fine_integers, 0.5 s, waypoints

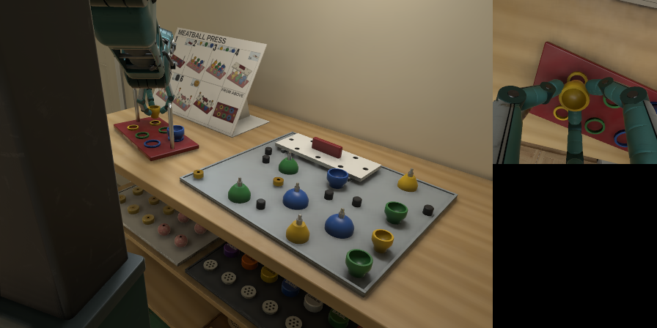R 637 318 69, 8 9 -99, -65 -75 -12, 32, tips 0 -25 152, 21 12 152, -21 12 152. Base. Camera -317 -308 468, 84 28 -47, 33 -94 3
63739,31768,6888,-28354,10562,-634,3182,0,-2451,15198,2076,1199,15217,-2092,1208,15210,0,0,0

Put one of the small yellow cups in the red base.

63709,31747,5346,-28281,10539,-630,1728,0,-1262,14712,522,304,14463,-438,234,14389,-10,0,-1
